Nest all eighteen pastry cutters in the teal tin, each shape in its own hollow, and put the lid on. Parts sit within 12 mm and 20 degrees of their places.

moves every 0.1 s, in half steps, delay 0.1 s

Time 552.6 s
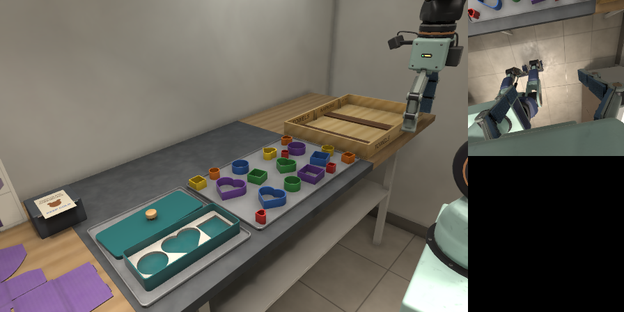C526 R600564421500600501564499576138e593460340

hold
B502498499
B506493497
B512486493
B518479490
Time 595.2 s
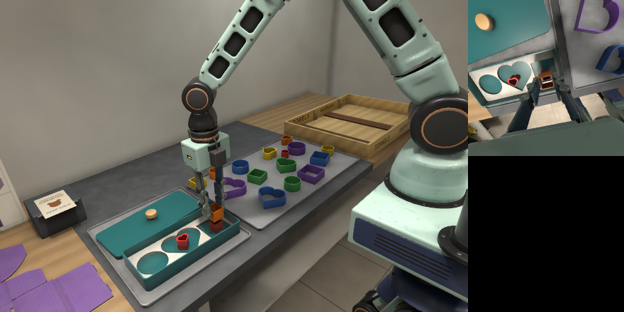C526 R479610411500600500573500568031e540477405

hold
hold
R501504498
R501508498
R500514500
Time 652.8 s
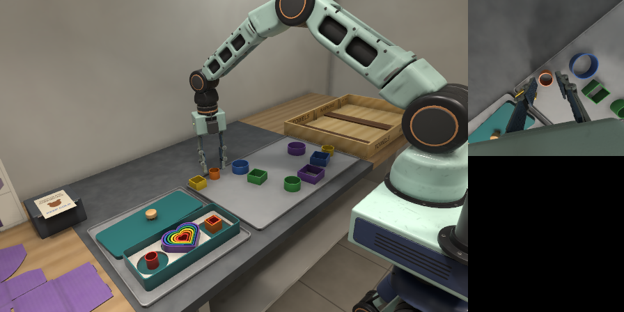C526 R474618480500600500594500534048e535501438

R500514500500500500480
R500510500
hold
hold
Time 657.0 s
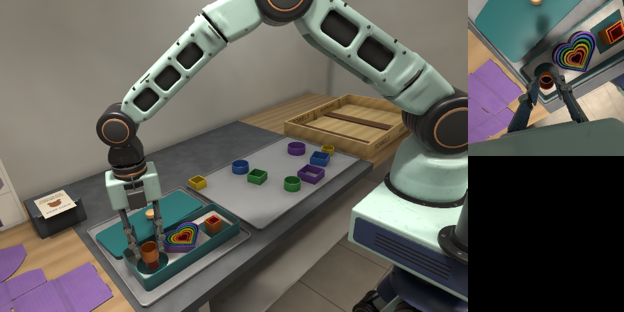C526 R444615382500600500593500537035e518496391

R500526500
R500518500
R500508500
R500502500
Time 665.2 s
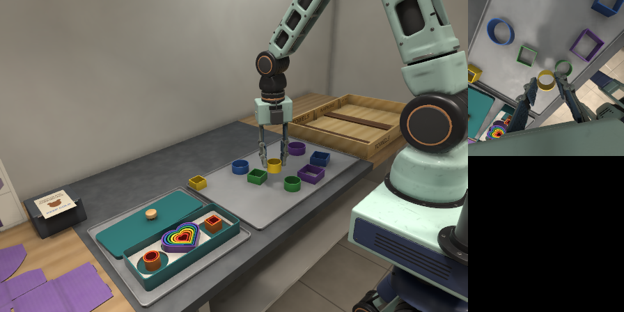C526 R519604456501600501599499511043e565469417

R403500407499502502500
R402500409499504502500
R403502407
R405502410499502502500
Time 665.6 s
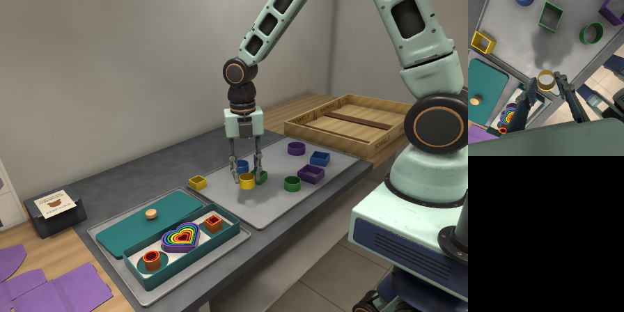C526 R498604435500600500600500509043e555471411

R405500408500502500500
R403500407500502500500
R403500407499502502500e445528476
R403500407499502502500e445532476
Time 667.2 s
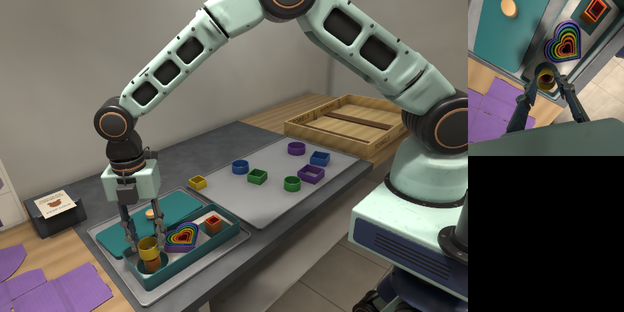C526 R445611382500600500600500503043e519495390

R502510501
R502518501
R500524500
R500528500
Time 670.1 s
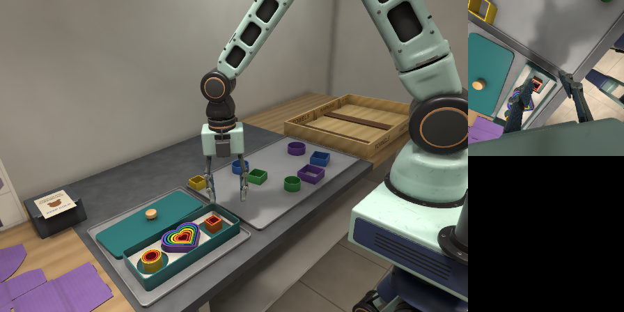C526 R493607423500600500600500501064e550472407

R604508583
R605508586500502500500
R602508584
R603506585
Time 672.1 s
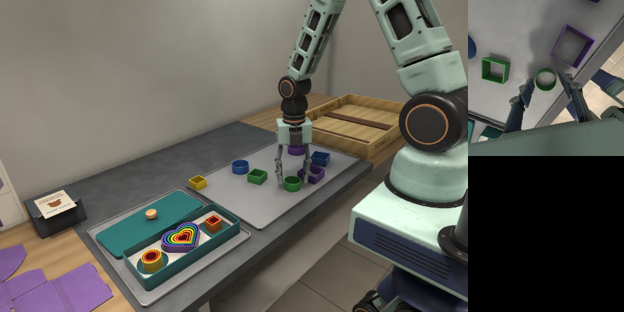C526 R536621459500600500600500499058e564474426

hold
hold
R500486500
R500466500e521482479
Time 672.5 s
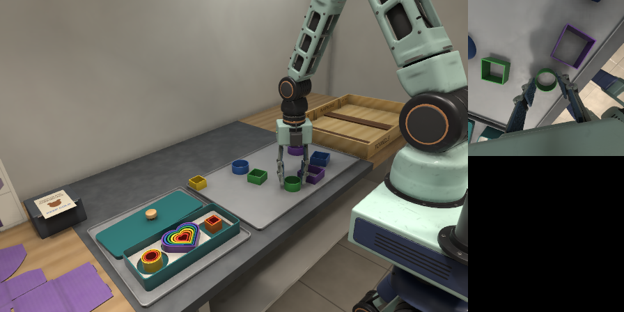C526 R536621459500600500600500499051e563474426

R498440499500500500490e533472463
R493426492
R458438467500502500500
R425462440
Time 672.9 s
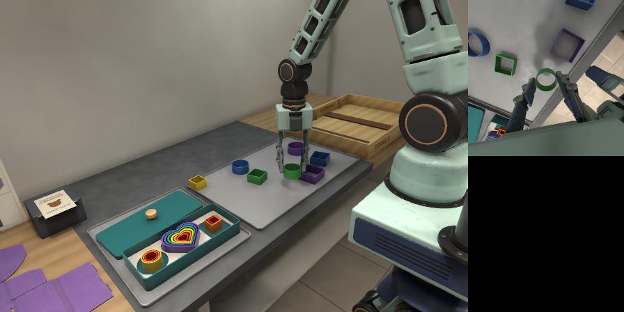C526 R535608458500600500600500499051e569469418

R406482424499504497500
R403492420
R401498419499504502500
R403500420499504502500
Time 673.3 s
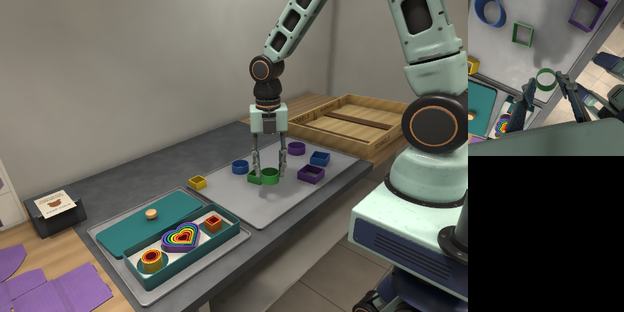C526 R515604441501600500600499496050e564467410

R401502419499504502500
R401500419499504502500
R403500420499504502500
R405500421
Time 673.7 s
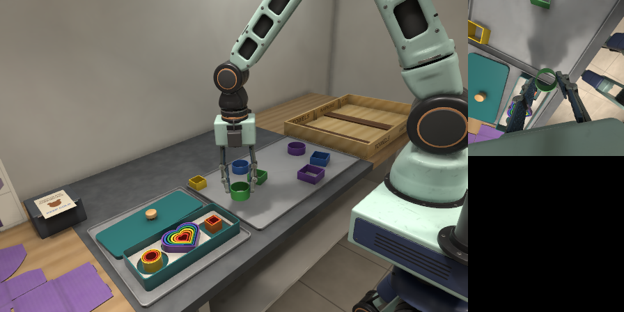C526 R493604423501600500600499493050e553470406

R403500420499502502500
R401500419499504502500e442532481
R401502419499504502500e442536479
R401502419501504503500e440540473
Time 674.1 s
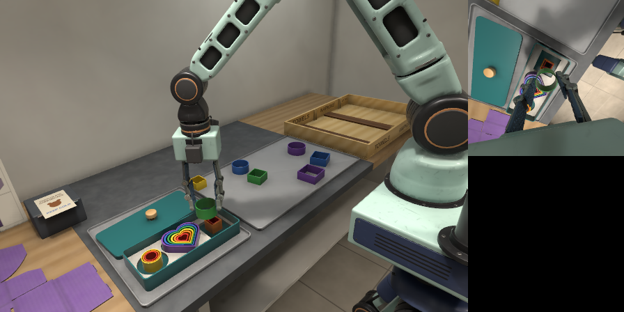C526 R472604405501600500600499490050e540476401

R404506423501504503500e440544469
R408510427499504502500
R422518436
R439522451501502503500
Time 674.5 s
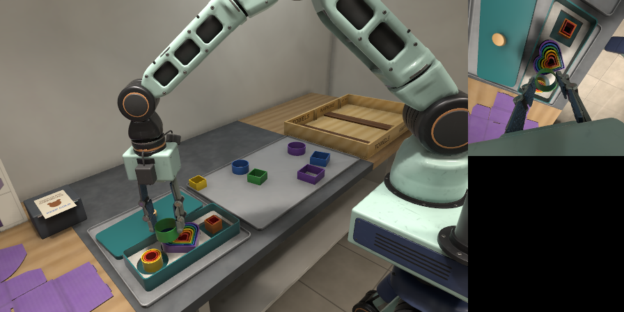C526 R452606388501600500599499487050e527487394

R463524471501502503500
R483524485499502502500
R495514496
R500504500
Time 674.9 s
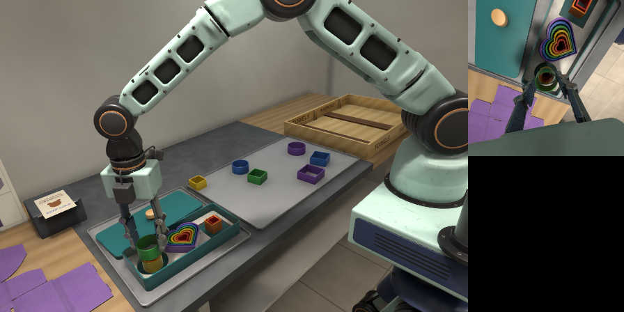C526 R445611382501600500599499486050e519494390

hold
hold
R500506500
R500512500
R500518500
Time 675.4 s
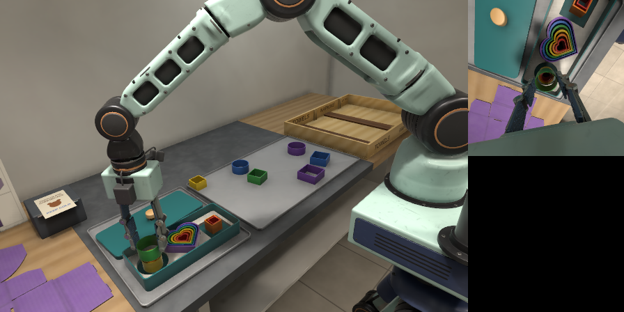C526 R445611382500600500599500486050e519495390

R500524500
R502528501
R502530501
R500524500
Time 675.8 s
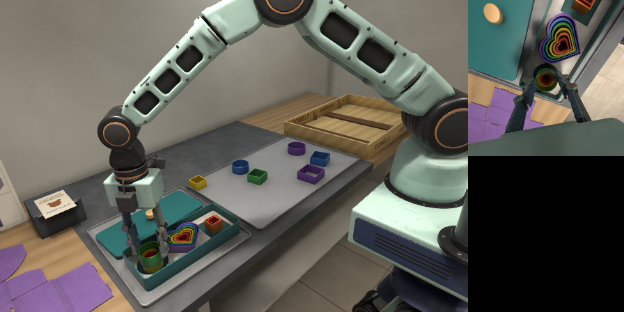C526 R445616382500600500599500486050e517497390

R500518500
R499510502
hold
hold
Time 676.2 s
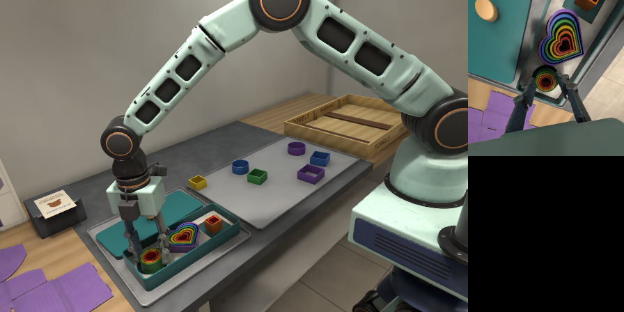C526 R445620382500600500599500486050e516499390

R500502500500500500512
hold
hold
hold
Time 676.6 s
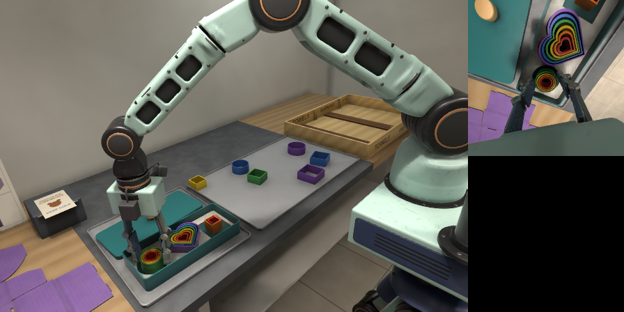C526 R445620382500600500599500486063e516499390

R500490500
R500472500
R503452508500500500509
R510438520500502500500
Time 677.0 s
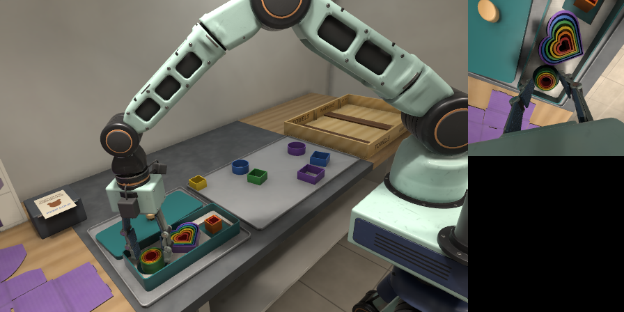C526 R445616383500600500599500486063e518496390

R524442551
R544464588
R556486615
R559498622e537476562
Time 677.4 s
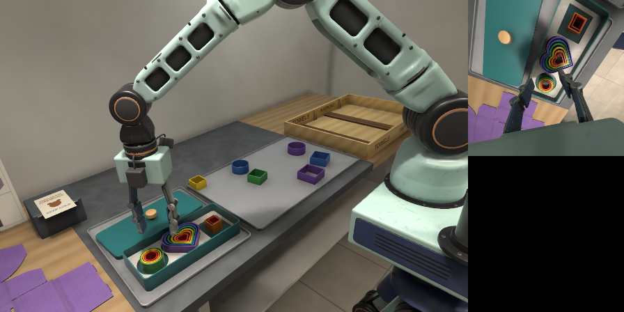C526 R450606394499600500599501485063e525489395

R558502619501502498500
R558506619
R559508622500502500500
R559506622
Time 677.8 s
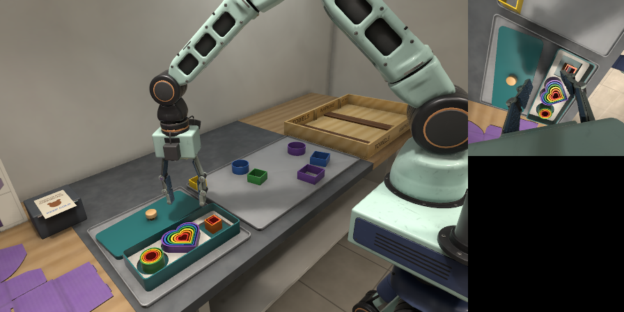C526 R463607420500600500599500485072e532484407

R559506622
R557508621499502497500
R558508619
R559506622
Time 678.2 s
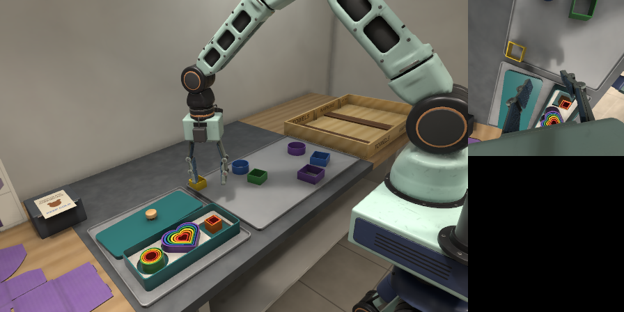C526 R475608447500600500599500484072e539484419

R556506618502502501500
R558506619e531518559
R553506607
R546506593
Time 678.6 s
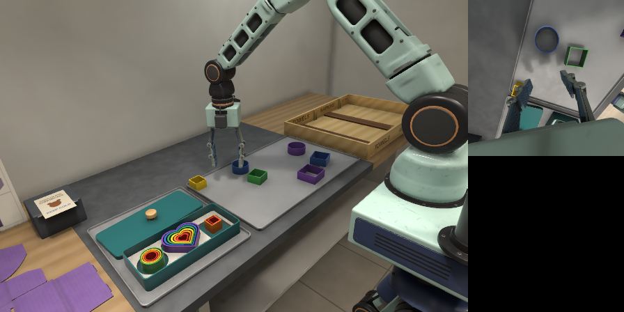C526 R490610476500600500598500482072e547488435

R532510571
R519514543
R510512520
R504506506
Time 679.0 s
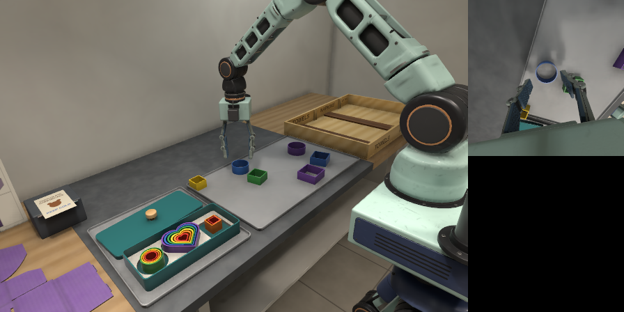C526 R496612489500600500598500483072e548492440

hold
R500500500
hold
R500504500
R502512501
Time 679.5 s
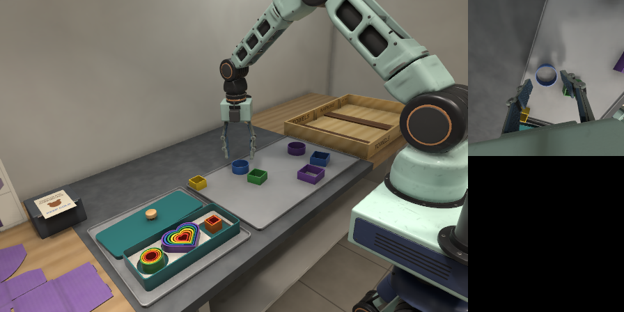C526 R496613490500600500598500482072e548492440

R502522501
R502530501
R500532500
R500530500
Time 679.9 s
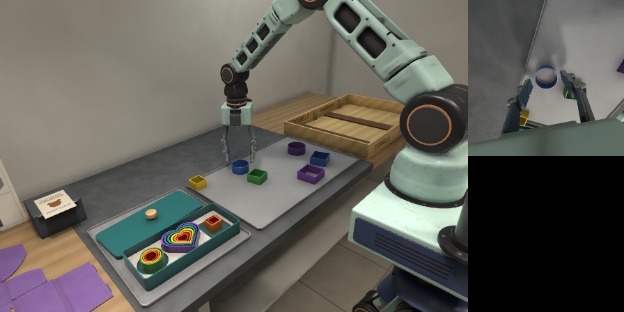C526 R496617490500600500598500482072e547494441

R500520500500502500480
R500510500
R500502500500500500500
R500500500
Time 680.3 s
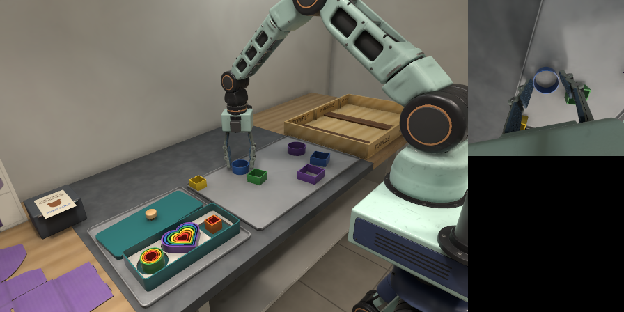C526 R496621490500600500598500482060e546496443

hold
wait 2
R500500500500500500490
hold
hold
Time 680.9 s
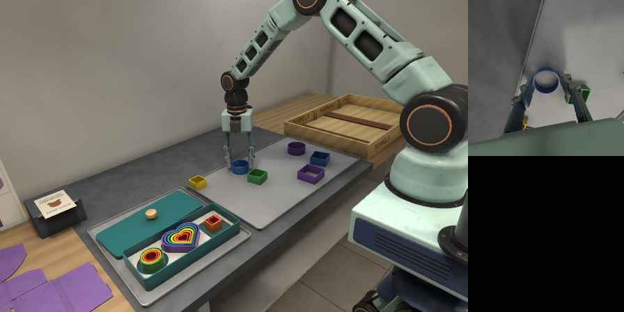C526 R496621490500600500598500482058e546496443

R500484500
R500464500
R499440497
R494428488
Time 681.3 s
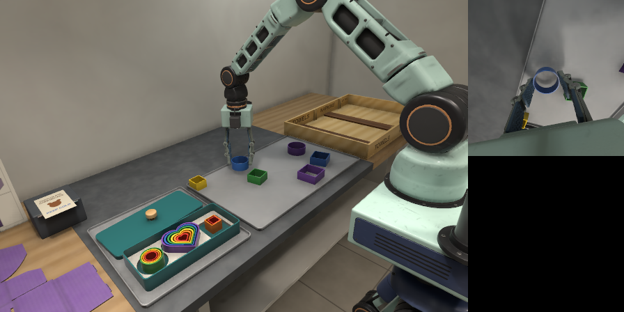C526 R496614490500600500598500482058e548493440

R475438450500502500500
R456460410
R444480389501504498500
R445492387498504499500
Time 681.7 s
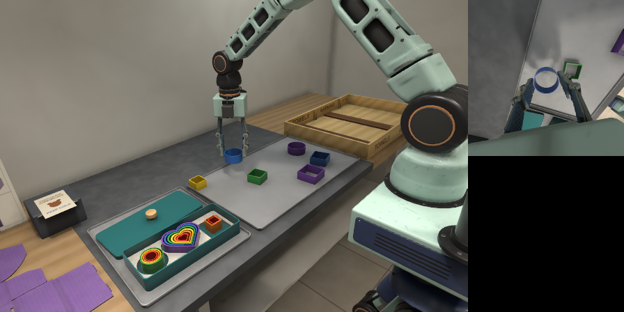C526 R490605477500600501598500481058e548486433

R447498388498504499500
R445500389498504499500e479490457
R444500386500504500500
R445500387
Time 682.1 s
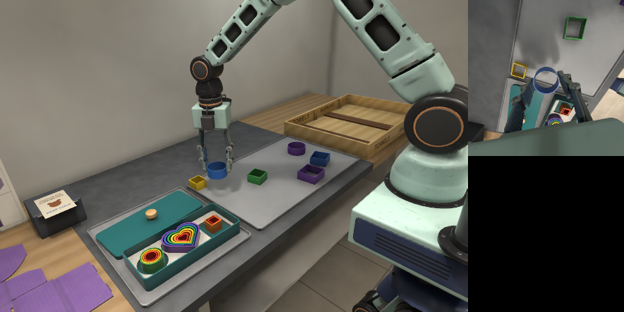C526 R478604452500600500597500477058e542483421

R445500387499504502500
R444500386497504501500
R444500386498504499500
R444500386500504500500
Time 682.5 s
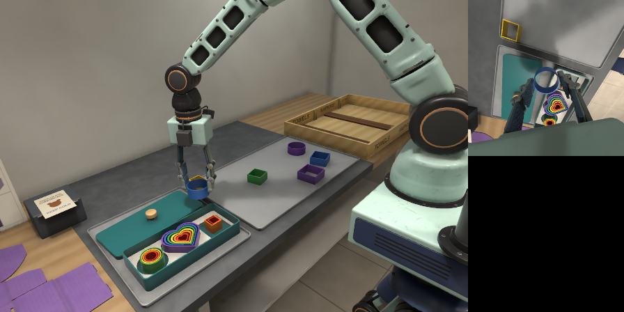C526 R466604427500600500597500475058e536482411

R444502386499504502500
R445502387499504502500
R445504392
R446510394500504500500e464528459
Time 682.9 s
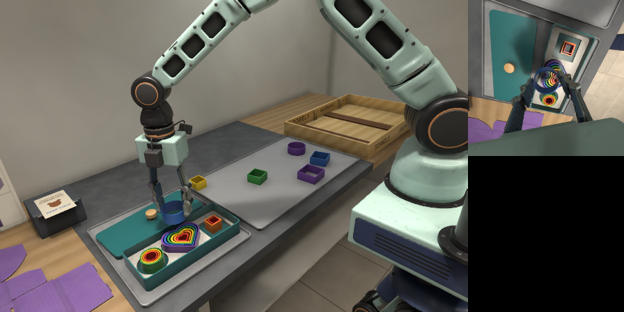C526 R453605399500600500596500471058e526487397

R456518410
R467524431499502502500
R480524459499502502500
R489522481499502502500
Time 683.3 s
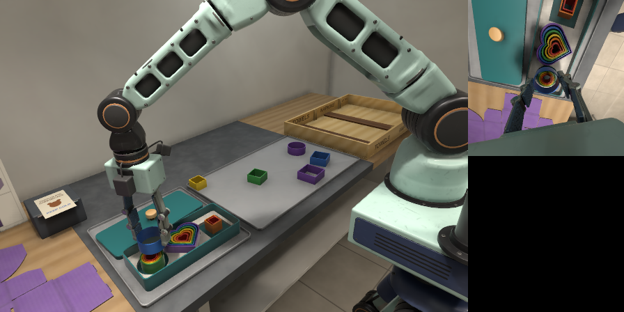C526 R445609383501600500595499469058e520493390

R496514494
hold
hold
hold
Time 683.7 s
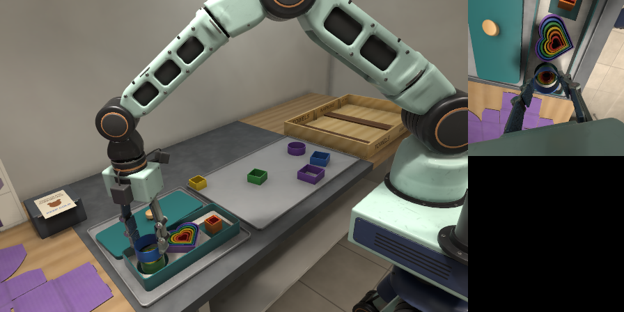C526 R445611382500600500595500469058e519494390

R500504500
R500510500
R500518500
R500524500
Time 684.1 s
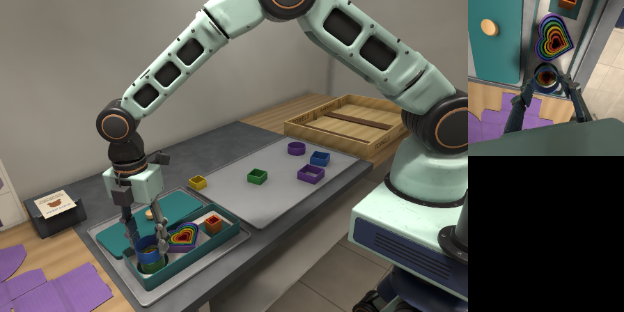C526 R445612382500600500595500469058e519495390

R500530500
R500530500
R500524500
R500518500
